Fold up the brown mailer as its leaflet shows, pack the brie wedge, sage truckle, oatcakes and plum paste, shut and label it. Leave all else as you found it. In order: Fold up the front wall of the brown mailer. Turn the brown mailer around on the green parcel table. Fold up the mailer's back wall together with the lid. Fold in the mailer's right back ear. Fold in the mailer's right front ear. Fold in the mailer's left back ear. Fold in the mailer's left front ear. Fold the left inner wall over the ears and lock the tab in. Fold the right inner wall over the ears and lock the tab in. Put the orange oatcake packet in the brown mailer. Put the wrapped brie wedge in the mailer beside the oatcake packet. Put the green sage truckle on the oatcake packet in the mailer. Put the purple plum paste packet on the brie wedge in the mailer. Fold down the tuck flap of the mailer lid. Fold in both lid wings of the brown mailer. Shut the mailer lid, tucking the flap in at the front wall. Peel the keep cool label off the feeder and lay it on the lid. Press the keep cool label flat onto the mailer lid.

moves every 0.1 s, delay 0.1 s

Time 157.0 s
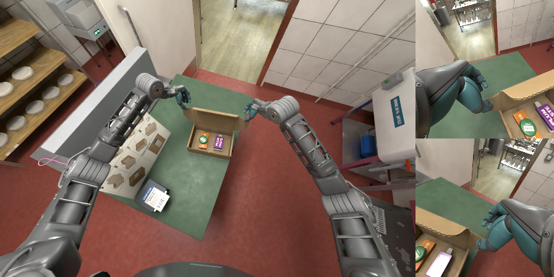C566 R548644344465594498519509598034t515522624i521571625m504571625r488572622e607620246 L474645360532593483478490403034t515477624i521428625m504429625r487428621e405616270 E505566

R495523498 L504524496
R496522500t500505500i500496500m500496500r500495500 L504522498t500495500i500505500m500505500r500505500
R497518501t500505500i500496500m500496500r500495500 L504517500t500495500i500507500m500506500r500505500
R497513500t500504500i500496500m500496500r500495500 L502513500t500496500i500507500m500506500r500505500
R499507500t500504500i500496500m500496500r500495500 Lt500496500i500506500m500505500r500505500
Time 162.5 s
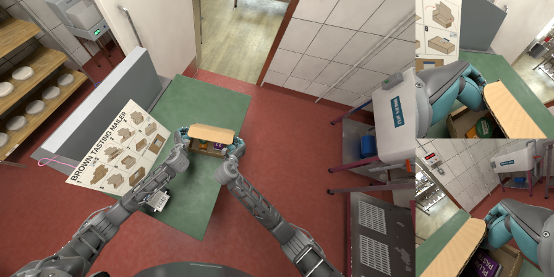C566 R533667321475555580597514521025t515527624i521567625m504567625r488567621e581648212 L479668333556555562580485441024t515472624i521433625m505433625r487433621e408644225 E505566

R518479469 L470480479499500501500
R532478469499498499500e538489475 L457482486499503503500e456479488
R541480481497495498500e546483483 L454491502499507508500e454472499
R531473502492485493500e545479504 L468501517499514517500e462471516
R511463516487475489500e536479527 L486508521498521525500
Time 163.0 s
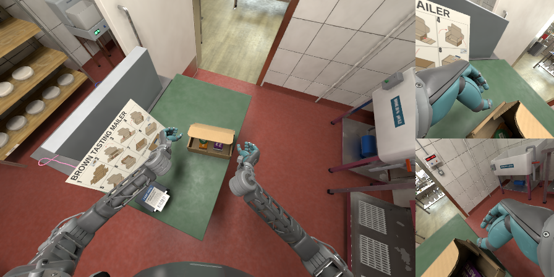C566 R546658310472558576596513526025t515527624i521567625m504567625r488567621e595644203 L461662329555560558577491436024t515473624i521434625m505433625r487433621e392636221 E505566

R497457524484470486500e527479546 L499513523497525529500
R491458526483469486500t500493500i500507500m500506500r500507500e519478554 L503514523496525530500t500496500i500505500m499505500r500504500
R486464524483468486500t500482500i500518500m501516500r500513501 L505516521496525530500
R480471523483468486500i500516500m501516500r500513501 L506516520496525530500t500496500i500505500m500505500r500505500
R470482521483468486500m500511500r500511500 L507516520497526530500t500496500i500505500m500505500r500505500
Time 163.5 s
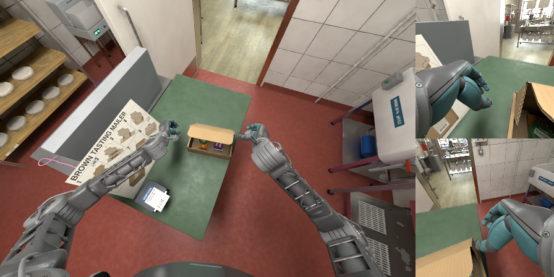C566 R543639320458583537572506569047t515516624i521579626m504577625r488576622e607633224 L460670339536588532540516410017t515469624i521438625m504437625r487437621e385626238 E505566

R461492520483468486500 L507516521497526530500t500496500i500505500m500505500r500505500
R456500518483468486500 L508517521496526530500t500496500i500505500m500505500r500505500
R454503518484469486500 L510518523495526527500t500496500i500506500m500505500r500505500
R451505518486472488500 L517521530493523513500t500496500i500506500m500505500r500505500
R450507516488477490500 L524523536489518498500t500496500i500505500m500506500r500505500
